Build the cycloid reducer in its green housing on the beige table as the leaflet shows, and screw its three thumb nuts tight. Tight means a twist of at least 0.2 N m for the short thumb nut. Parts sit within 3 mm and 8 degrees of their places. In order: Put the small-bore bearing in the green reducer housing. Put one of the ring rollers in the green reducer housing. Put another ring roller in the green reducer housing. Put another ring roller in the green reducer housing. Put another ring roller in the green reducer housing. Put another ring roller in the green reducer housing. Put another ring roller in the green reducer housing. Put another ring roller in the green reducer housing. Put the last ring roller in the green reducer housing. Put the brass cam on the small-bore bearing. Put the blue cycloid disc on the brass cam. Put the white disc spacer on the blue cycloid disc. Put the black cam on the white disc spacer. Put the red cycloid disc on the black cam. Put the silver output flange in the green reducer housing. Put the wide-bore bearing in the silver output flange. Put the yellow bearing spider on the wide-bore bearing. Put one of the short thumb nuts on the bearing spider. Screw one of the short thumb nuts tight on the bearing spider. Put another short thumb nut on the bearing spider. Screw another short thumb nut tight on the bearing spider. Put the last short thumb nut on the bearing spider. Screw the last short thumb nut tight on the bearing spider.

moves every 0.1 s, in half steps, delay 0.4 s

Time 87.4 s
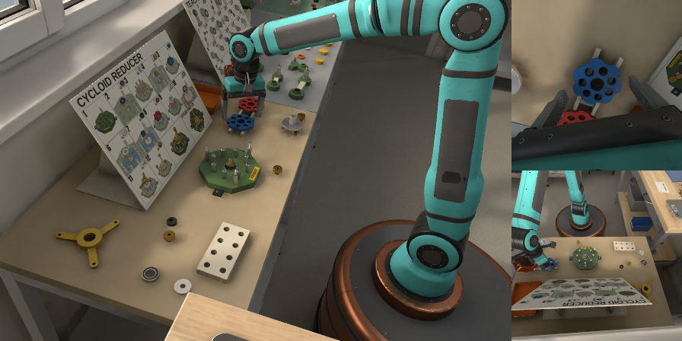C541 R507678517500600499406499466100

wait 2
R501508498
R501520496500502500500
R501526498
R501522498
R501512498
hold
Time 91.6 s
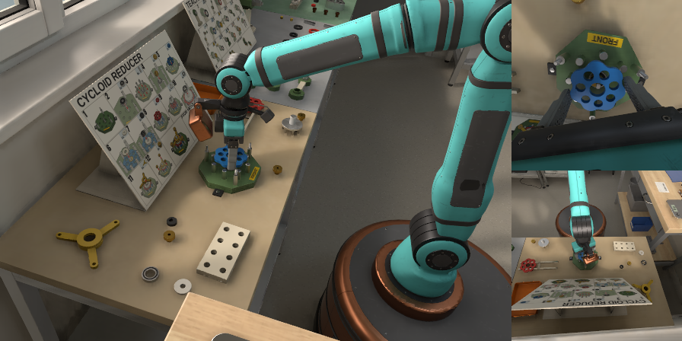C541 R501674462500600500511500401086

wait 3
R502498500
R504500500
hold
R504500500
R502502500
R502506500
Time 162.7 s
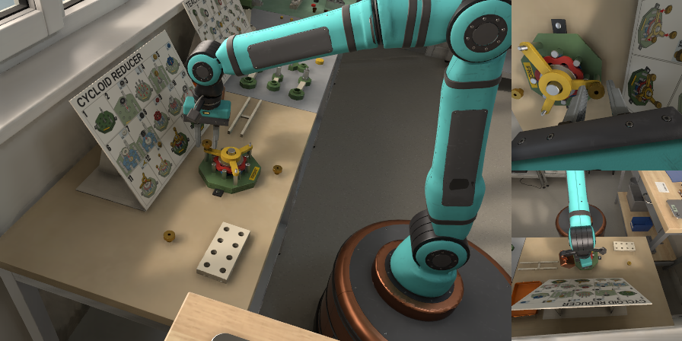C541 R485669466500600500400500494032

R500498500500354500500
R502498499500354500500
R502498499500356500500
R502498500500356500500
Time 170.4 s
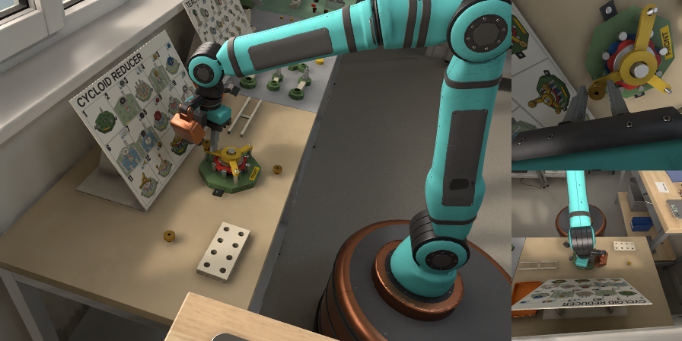C541 R485670466500600500591500458032

R500498500500354500500
R500498500500396500468
R503498500500482500500
R502498499500566500500
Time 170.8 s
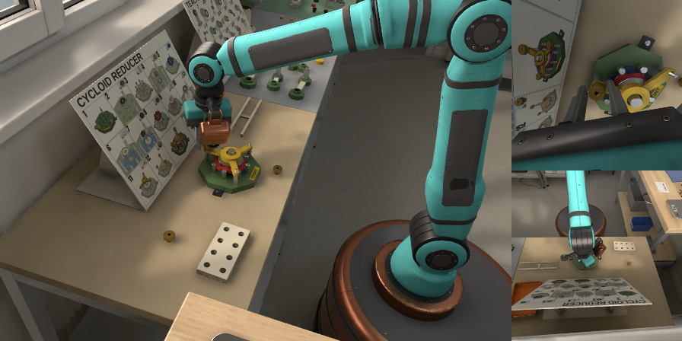C541 R485670466500600500593500537032

R502498499502620499500
R502498499500638500500
R501498498500644500500
R501498498500644500500
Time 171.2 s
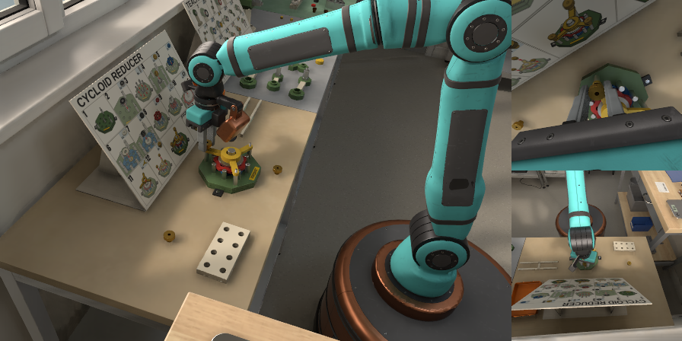C541 R485670466500600500555500584024

R501498498500646500500
R500498498500646500500
R500498498500646502500
R500498500501646502500
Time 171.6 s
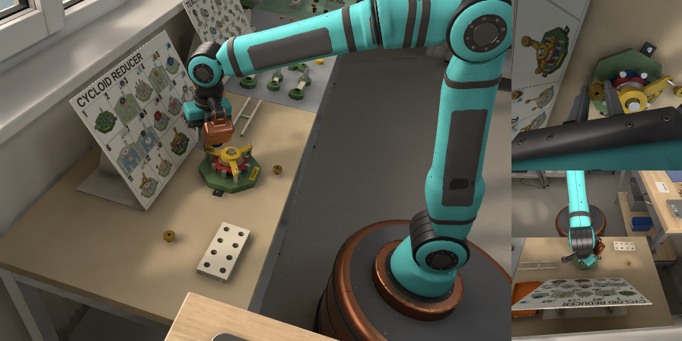C541 R485670466500600500596500529024

R500498500501644502500
R500498500500644503500
R500498500500646503500
R500498500501646503500
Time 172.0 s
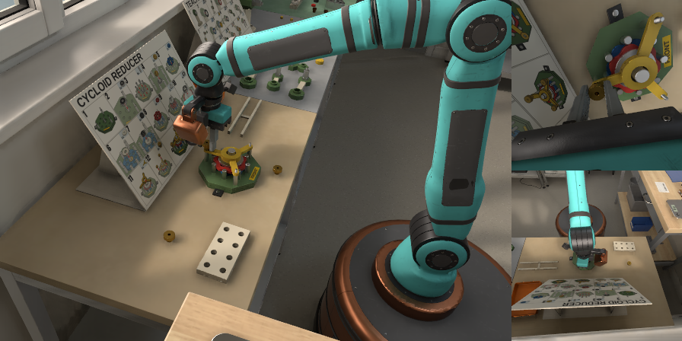C541 R485670466500600500586500450024

R500498500500646500500
R500498500500646500500
R500498500500646500500
R500498500500646500500
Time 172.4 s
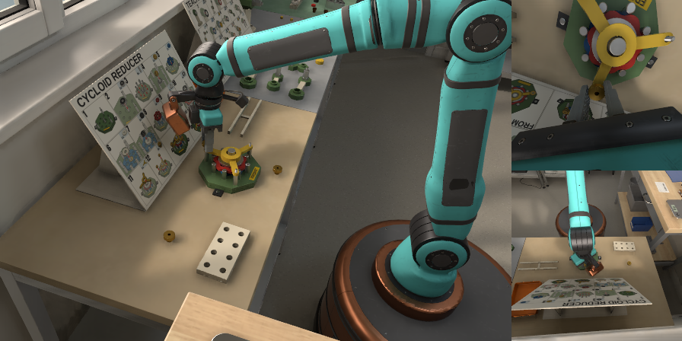C541 R485670466500600500523500403024

R500498500500644500500
R500498500500644500500
R500498500502644501500
R500498500502646501500
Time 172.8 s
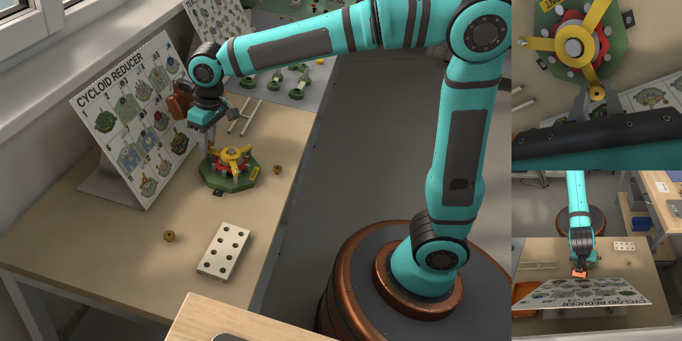C541 R485670466500600500445500417024

R500498500500646500500
R500498500500646500500
R500498502500646500500
R501498502500646500500
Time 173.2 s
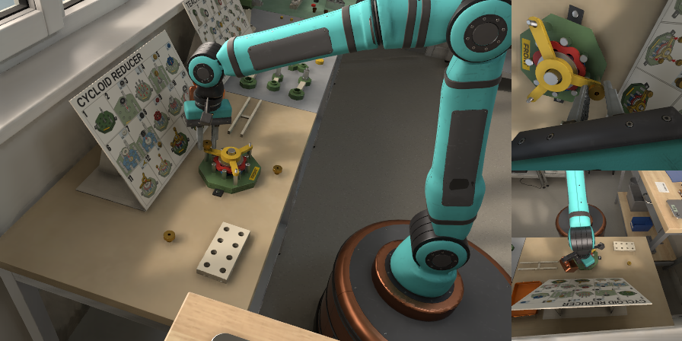C541 R485670466500600500404500473024

R501498502500646500500
R502498501500642500500
R502498501500608500500
R502498501500564500500
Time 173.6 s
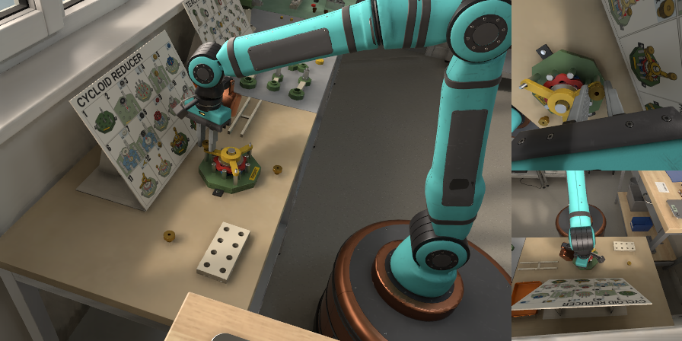C541 R485670466500600500420500560024

hold
hold
hold
hold
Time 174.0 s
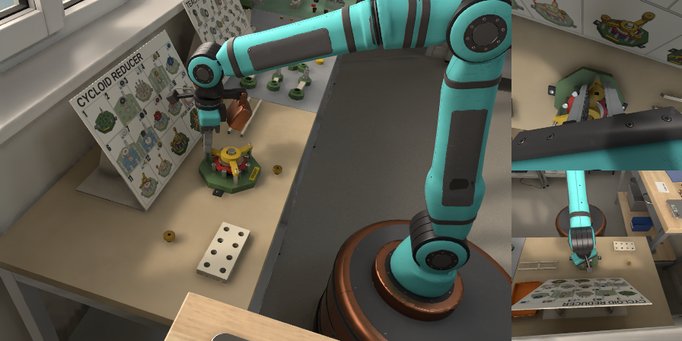C541 R485670466500600500485500599024

R502498500500456500510
R502498500500410500508
R502498500500372500500
R502496498500358500500
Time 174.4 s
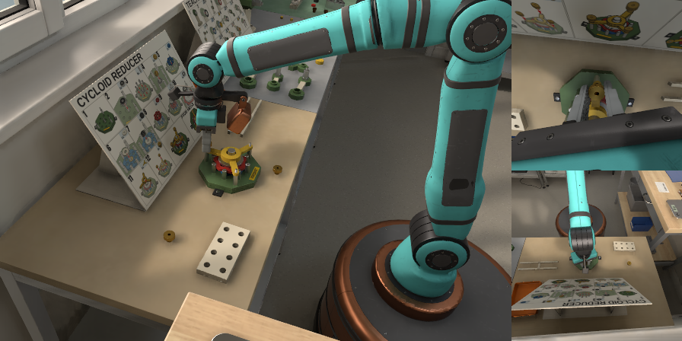C541 R485670466500600500497500600024

R501496498500356500500
R501496498500354500500
R501498499500354500500
R503498501501354502500
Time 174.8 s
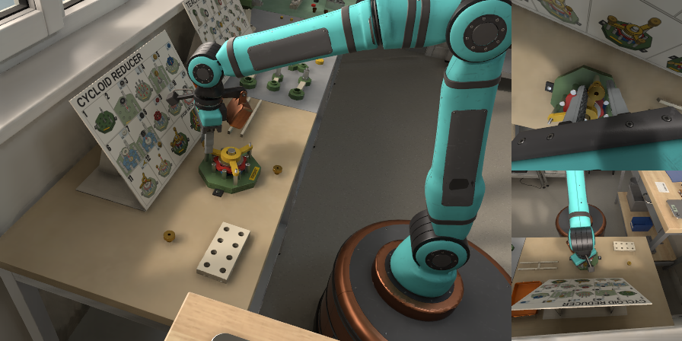C541 R485670466500600500460500592032

R503498501501356502500
R502498500500356502500
R502498500500356500500
R500498500500354500500
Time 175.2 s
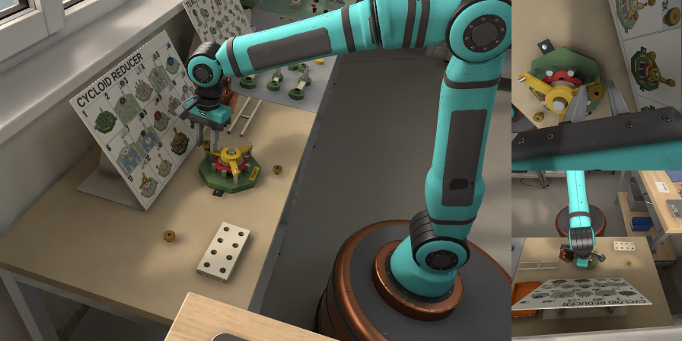C541 R485670466500600500410500544032

R502496501500354500500
R501496498500354500500
R502498499500356500500
R502498499500356500500
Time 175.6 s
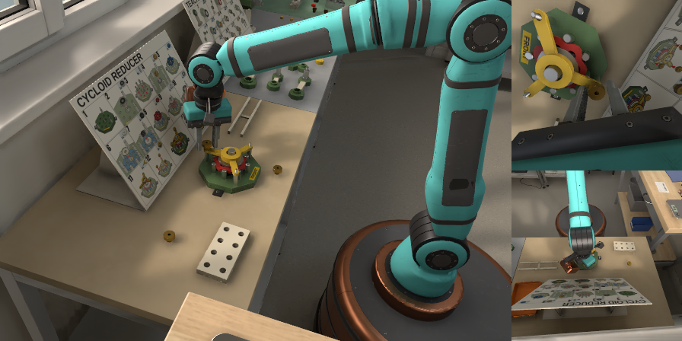C541 R485670466500600500406500465032

R502498501500354500500
R502498500500354500500
R502498500500354500500
R500498500500356500500
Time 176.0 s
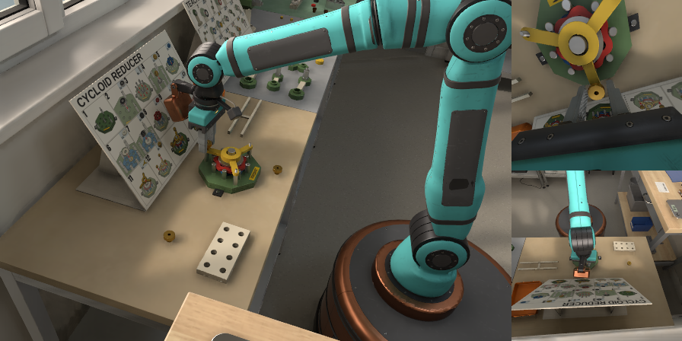C541 R485670466500600500471500404032

R502496501498356499500
R501496501499356499500
R503498500500354500500
R502498499500354500500
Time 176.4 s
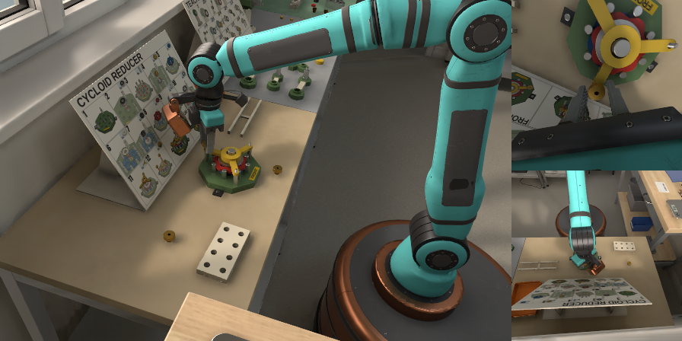C541 R485670466500600501550501414032

R502498500500354500500
R500496500500354500500
R500498500500354500500
R501498498500356500500
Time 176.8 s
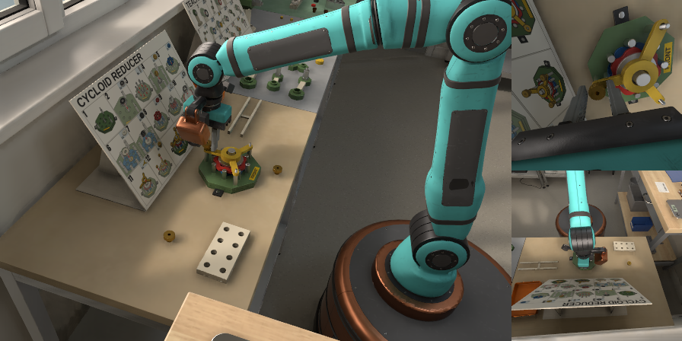C541 R485670466500600500597500477032

R503498499500396500468
R503498500500482500500
R502498499500564500500
R502498499500618500500
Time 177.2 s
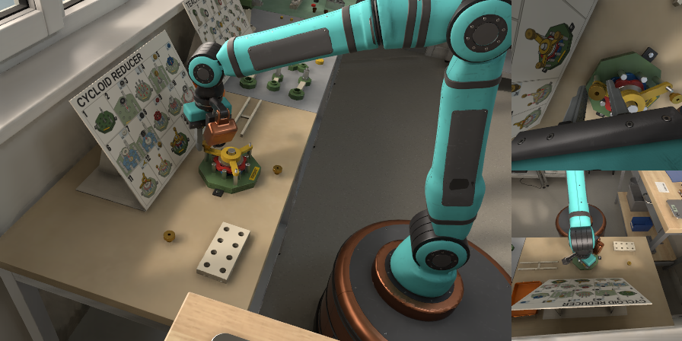C541 R485670466499600500583500555032

R502498499500640500500
R501498498500646500500
R501498498500646500500
R501498498500644500500
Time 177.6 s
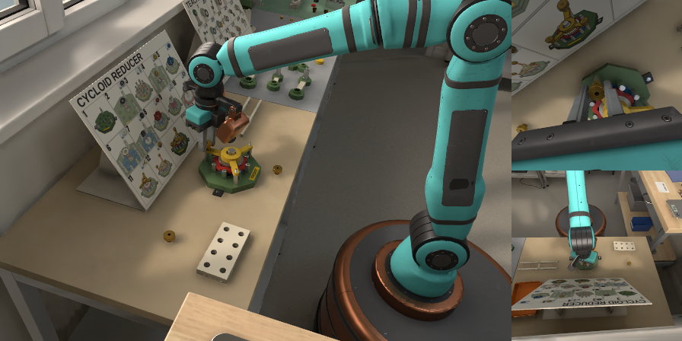C541 R485670466499600500564500577024

R500498500498644500500
R500498500498646500500
R500498500498646501500
R500498500500646500500
